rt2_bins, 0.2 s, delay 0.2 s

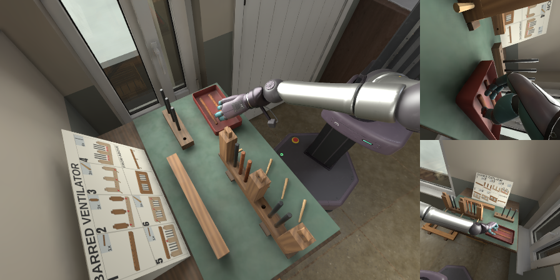R 429 -372 47, -15 -62 -77, 96 -27 2, 23, tips 15 28 125, 24 66 126, 6 66 125, -10 40 66, -21 39 59. Base. Camera 812 0 707, -33 -42 -85, -72 69 -6

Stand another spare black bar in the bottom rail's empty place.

0 141 122 156 143 115 120 193 128 128 128 128 128 128 128 128 128 128 128 128 128 128 128 128 128 128
